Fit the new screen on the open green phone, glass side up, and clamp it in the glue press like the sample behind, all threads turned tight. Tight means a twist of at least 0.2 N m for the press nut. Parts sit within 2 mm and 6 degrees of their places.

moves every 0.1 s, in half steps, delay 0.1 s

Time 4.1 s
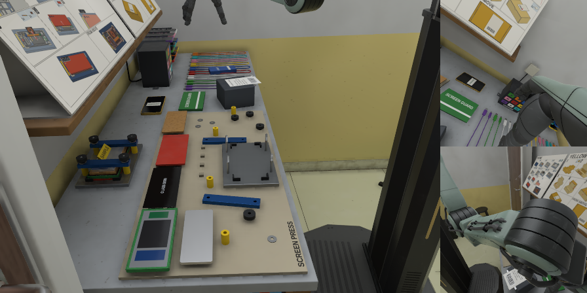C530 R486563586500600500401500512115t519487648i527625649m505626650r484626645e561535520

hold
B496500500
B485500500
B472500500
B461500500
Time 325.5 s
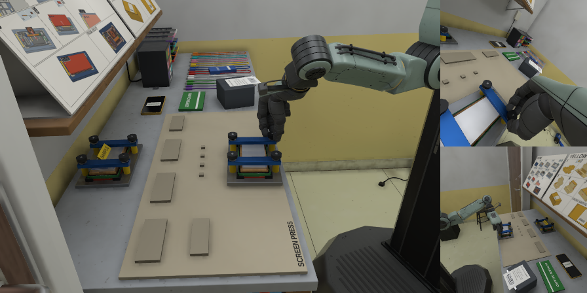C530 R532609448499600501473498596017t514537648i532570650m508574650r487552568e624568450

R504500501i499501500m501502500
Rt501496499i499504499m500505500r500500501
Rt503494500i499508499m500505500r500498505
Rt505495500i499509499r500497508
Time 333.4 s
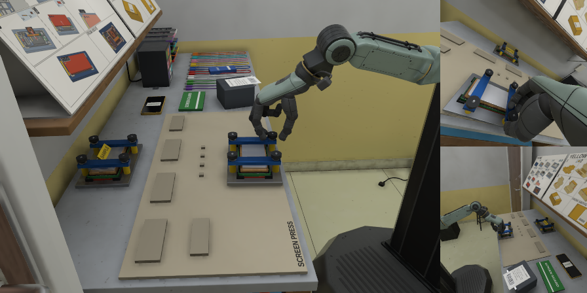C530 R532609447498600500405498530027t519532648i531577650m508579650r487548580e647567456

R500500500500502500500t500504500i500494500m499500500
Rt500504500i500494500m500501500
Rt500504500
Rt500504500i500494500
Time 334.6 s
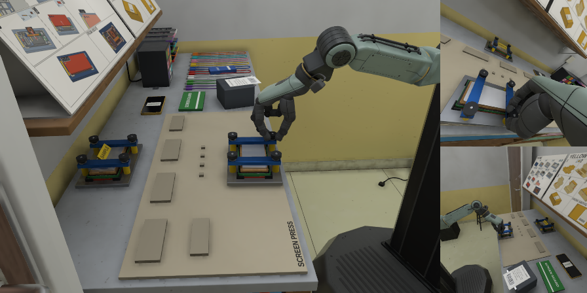C530 R532610446498600500414498551011t520541647i530565649m508577649r487549574e642568456

R498498506500564500500t503531487i497486494m499481492r500501497
R500498506501568498500i498488495r500501497
R501498509501570498500t505532486m499480491r500501497
R503498509501566498500i499491496m498479491
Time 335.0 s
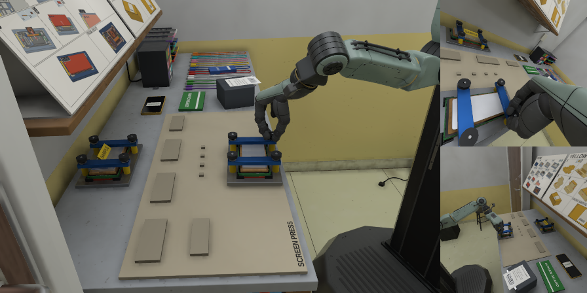C530 R531610446498600501442499581009t517541647i529561648m509577650r487549571e633568453

R504498508501542498500t509534486i499495498r500501498
R504500508t510534485i500502501m497476489r500502499
R508500507501504496500t504529487i499494498m498475489
R510500507
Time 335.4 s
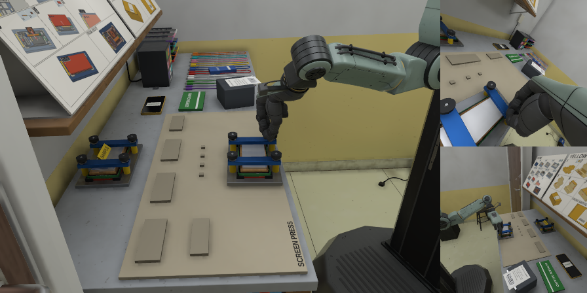C530 R530609446498600501469499595003t522546647i528556646m509578650r487551568e624568450

Rt501522491i499494497m498481492
Rt500508497i499499499m498494498
Rt500501500i499501500m499501500
Ri499501500m499502500
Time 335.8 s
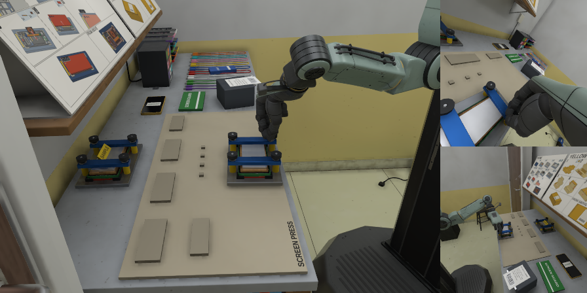C530 R530609447499600501470498595005t522543647i529556646m509577651r487552568e623568450

Rt500501499i500502500
Rt500501499i500502500m499501500
Rt500499499i500504500m500503499
Rt499494500i501514502m500507499r500498503
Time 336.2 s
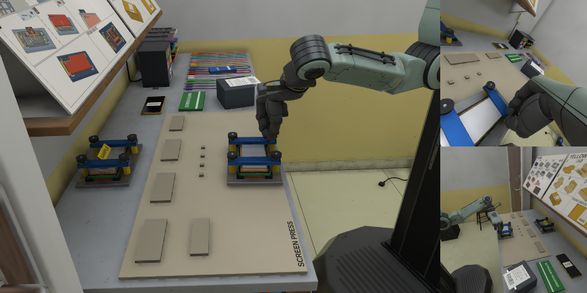C530 R530609447499600501470498595008t522541647i529557646m508580651r487552568e623568449

Rt498487501i501526503m500509499r500499506
Rt498486501i502528504r500499506
Rt498491501i501531503m500503500r500499507
Ri501509501m500499500r500499506
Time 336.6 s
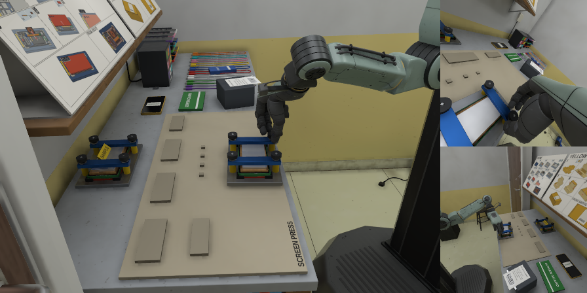C530 R532609448500600501470498595041t520528648i530586649m508589650r487550575e624568450

Ri500499501m500498500r500499505
Ri500493501m500497500
Rm500497500r500499501
hold
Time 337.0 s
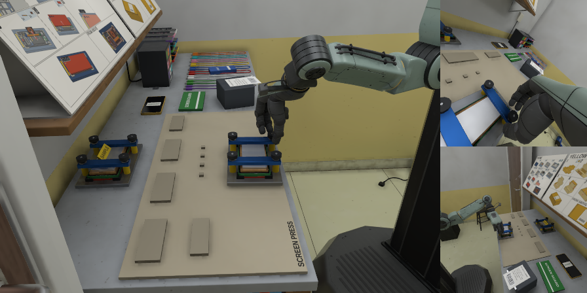C530 R531609447500600501470498595039t519527648i530585650m508586650r487549580e624568450

hold
hold
R498486499t500498500i500503500m500503500
R496468499500496500500t500494500i500506500m500506500
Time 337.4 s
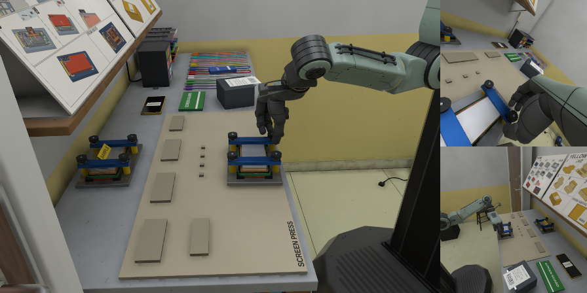C530 R531608447500600501470499595039t519527648i530585650m508585650r487548580e623568450

R489450495500482500500t500491500i500509500m500509500
R482440492498468499500t500491500i500508500m500508500
R478434491498460499500
R476434490500454500500
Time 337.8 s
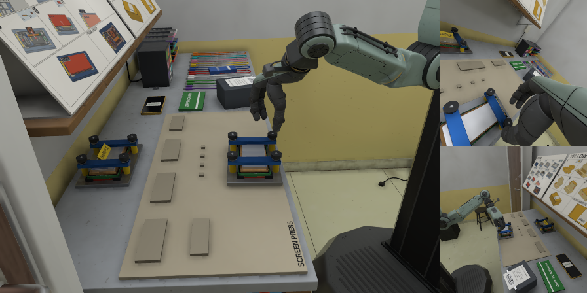C530 R528596446500600500450500587058t519517648i531595650m508595650r487548580e623568449

R475436492500454500500
R477440493498460499500
R482450492498470499500
R487464494500478500500
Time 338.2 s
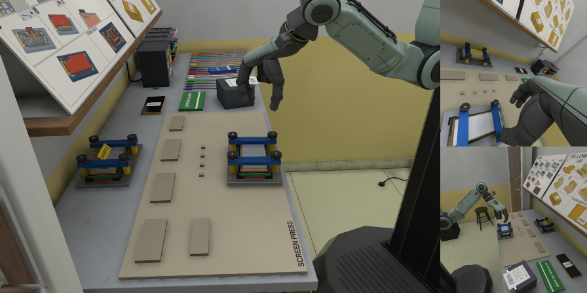C530 R523582444500600500426500568060t519516648i531595650m508595650r487548580e619568449

R492480498500488500500
hold
hold
hold
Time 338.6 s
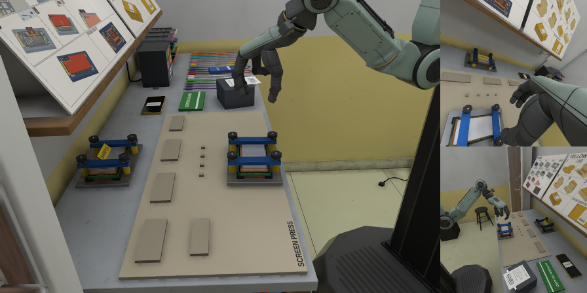C530 R522580444500600500423500564060t519516648i531595650m508595650r487548580e618567449

hold
hold
hold
hold
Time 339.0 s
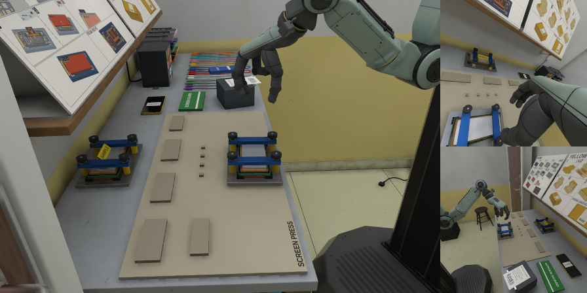C530 R522580444500600500423500564060t519516648i531595650m508595650r487548580e618567449

hold
hold
hold
hold
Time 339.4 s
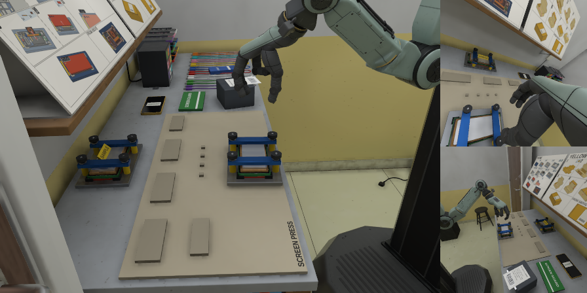C530 R522580444500600500423500564060t519516648i531595650m508595650r487548580e618567449

done
